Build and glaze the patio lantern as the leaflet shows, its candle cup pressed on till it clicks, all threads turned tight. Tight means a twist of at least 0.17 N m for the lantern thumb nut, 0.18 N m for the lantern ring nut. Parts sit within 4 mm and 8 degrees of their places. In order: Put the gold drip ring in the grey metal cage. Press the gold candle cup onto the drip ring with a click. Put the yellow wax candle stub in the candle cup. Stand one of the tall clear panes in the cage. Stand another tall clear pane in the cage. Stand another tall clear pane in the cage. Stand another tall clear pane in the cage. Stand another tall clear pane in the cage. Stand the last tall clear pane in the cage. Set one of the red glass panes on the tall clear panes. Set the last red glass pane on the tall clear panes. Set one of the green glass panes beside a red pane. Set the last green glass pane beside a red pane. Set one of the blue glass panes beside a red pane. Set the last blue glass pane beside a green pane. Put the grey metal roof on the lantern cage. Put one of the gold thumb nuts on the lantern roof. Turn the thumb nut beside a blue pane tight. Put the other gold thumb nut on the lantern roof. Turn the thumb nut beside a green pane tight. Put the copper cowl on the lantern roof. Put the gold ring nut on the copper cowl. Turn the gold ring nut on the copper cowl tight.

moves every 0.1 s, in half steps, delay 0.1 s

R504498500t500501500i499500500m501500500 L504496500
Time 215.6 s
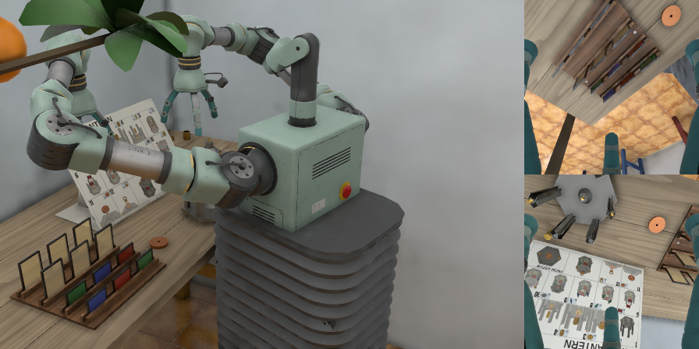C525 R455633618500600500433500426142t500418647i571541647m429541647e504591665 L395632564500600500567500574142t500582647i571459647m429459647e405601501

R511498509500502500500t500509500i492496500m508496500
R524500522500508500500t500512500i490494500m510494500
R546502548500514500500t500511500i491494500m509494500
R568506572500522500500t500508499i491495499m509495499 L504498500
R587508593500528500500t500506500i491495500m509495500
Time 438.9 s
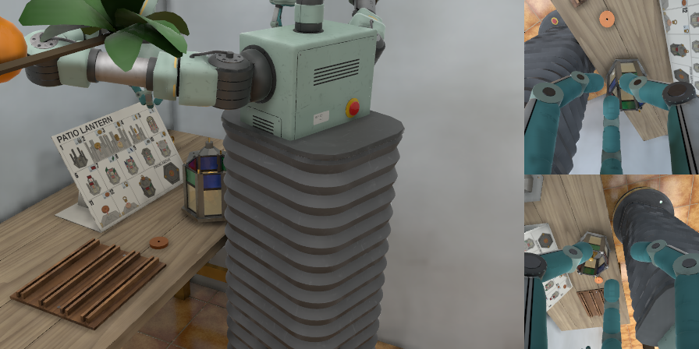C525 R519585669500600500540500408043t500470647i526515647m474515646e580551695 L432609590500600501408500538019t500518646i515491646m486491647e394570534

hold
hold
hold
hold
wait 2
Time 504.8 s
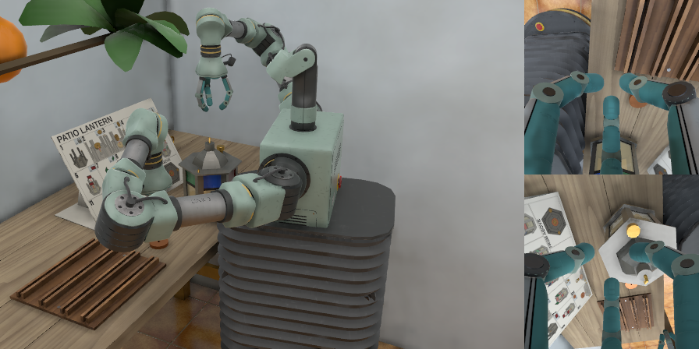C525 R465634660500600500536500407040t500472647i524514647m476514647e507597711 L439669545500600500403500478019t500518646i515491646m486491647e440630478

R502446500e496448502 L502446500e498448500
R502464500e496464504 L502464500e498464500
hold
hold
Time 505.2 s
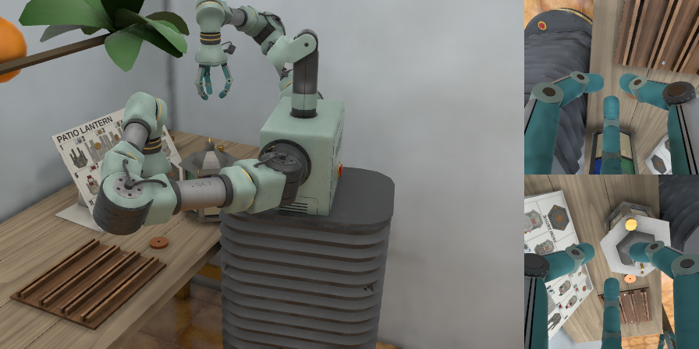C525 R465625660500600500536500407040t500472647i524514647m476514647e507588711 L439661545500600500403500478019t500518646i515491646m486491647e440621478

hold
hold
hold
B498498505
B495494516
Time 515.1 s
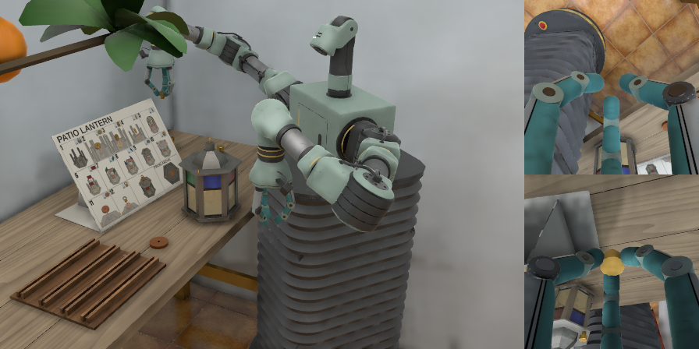C525 R419642718499600500588500547018t500483646i516509646m486508645e479612740 L507660533500600500437500423019t500518646i515491646m486491647e550621480

R568454375500358500500
R565476367500358500500
R562500355500358500500
R561516348500358498500
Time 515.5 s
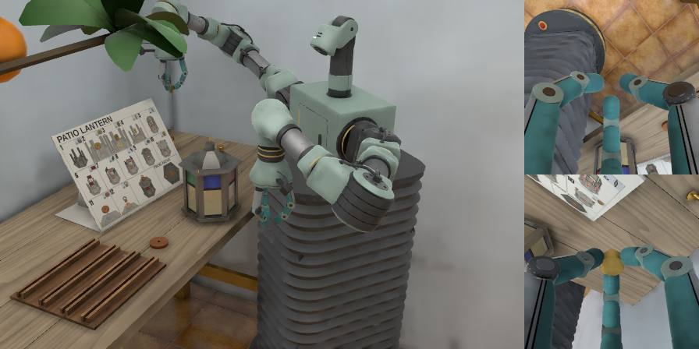C525 R429633699500600500532500595018t500483646i516509646m486508645e479605738 L507660533500600500437500423019t500518646i515491646m486491647e549621480

R559528340498358498500
R559532338498358498500
R558534336496358498500
R558536336496358498500
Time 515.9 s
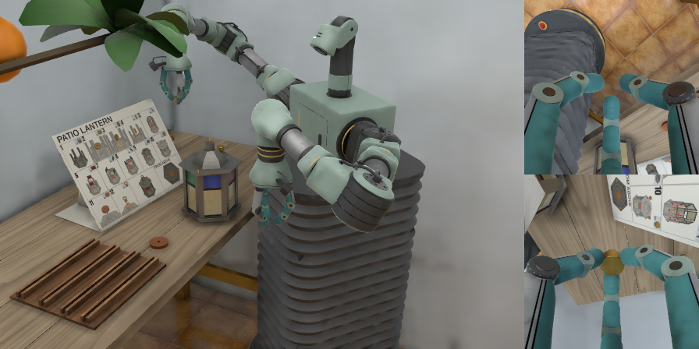C525 R438636676500600501458498591018t500483646i516509646m486508645e473601731 L507660533500600500437500423019t500518646i515491646m486491647e549621480

R558536336496358498500
R560536334498358498500
R560536334498358498500
R558536336498358498500
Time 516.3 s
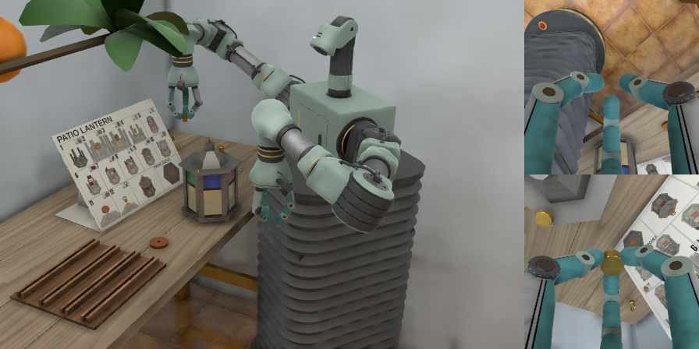C525 R446642651500600501407499537018t500483646i516509646m486508645e463595718 L507660533500600500437500423019t500518646i515491646m486491647e549621480

R555534342496364498500
R552534356496374498500
R544540385496400498500
R533546418496428498500m515492492
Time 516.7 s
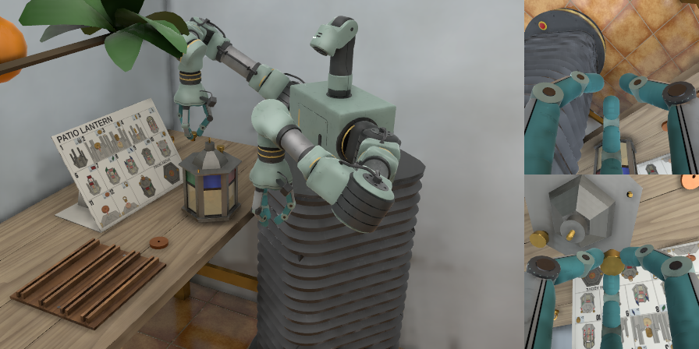C525 R454647627499600502406500466018t500483646i516509646m486508645e453591697 L507660532500600500437500423019t500518646i515491646m486491647e549621480

R518552453496458498500
R510552477
R505540492498492500500e487518487
hold
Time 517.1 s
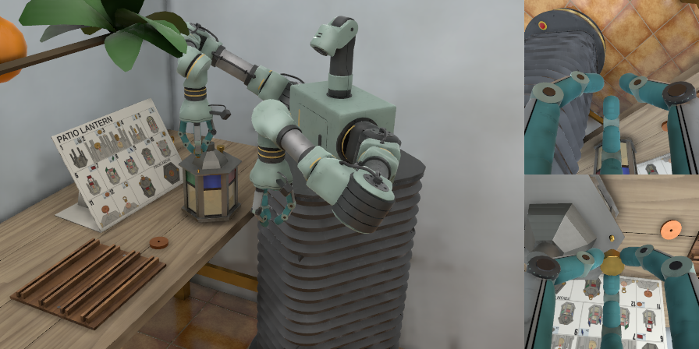C525 R458655616500600500422500438018t500483646i516509646m486508645e448593686 L507660532500600500437500423019t500518646i515491646m486491647e550621480

hold
hold
hold
hold
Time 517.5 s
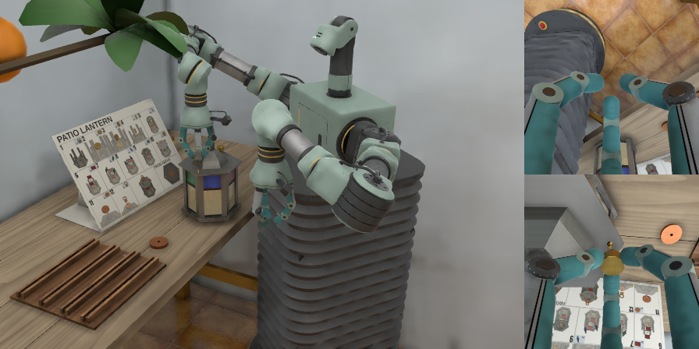C525 R458658616500600500422500437018t500483646i516509646m486508645e448594685 L508660532500600500437500423019t500518646i515491646m486491647e550621480

hold
hold
R500498504
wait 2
R502498504
hold
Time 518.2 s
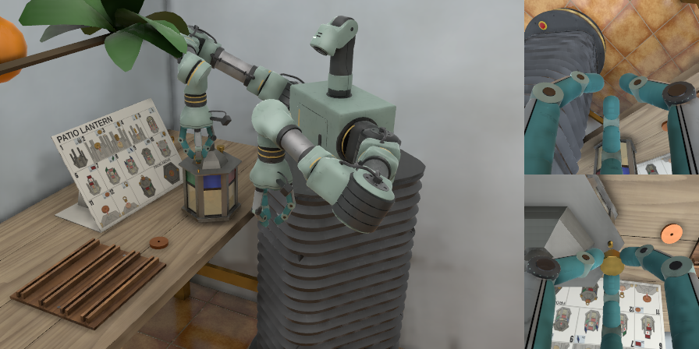C525 R458658616500600500422500437018t500483646i516509646m486508645e448594686 L507660532500600500437500423019t500518646i515491646m486491647e550621480

hold
R502498502
hold
R502502502
R500510502
R500518504
R500522504
